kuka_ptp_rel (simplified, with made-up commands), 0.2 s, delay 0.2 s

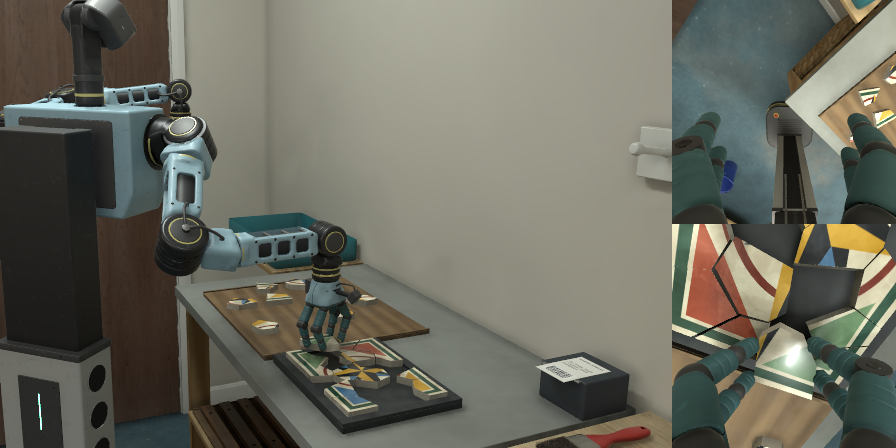R joints -53 14 60 116 -129 90 -19, 94 -539 56, 1 0 -100, -94 35 -1, 41, tips 19 -29 130, 19 28 130, -19 36 131, -19 -36 131. L joints 99 19 -87 78 -83 98 -30, 511 54 327, 0 0 -100, 0 -100 0, 112, tips 19 66 131, 19 -66 131, -19 -66 131, -19 66 131. Torso joints 830. Base. Camera -1296 -1050 636, 92 32 -22, 34 -94 2

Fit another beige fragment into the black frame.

R: PTP_REL {A1 0.36, A2 1.39, A3 -0.32, A4 -1.11, A5 0.25, A6 1.49, A7 0.70}
R: GRIP(25.7)
